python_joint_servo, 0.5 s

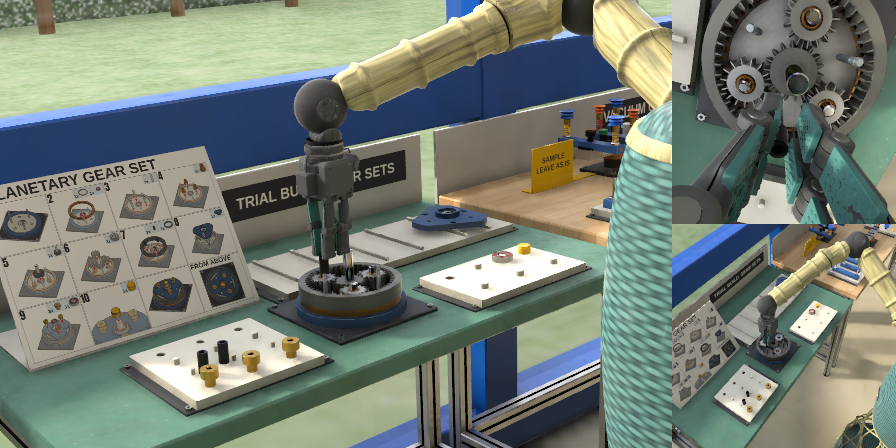R joints 125 34 55 102 -64 -72 -19, 740 -128 130, -1 0 -100, -96 27 1, 15. Torso joints 560. Camera -224 1076 615, 59 -75 -28, -79 -61 -6
arm.servo_j([2.174, 0.591, 0.957, 1.783, -1.116, -1.262, -0.338])
arm.gripper.move(0.015)
torso.move(0.560)

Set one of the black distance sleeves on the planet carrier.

arm.servo_j([2.136, 0.586, 0.936, 1.795, -1.154, -1.214, -0.321])
arm.gripper.move(0.008)
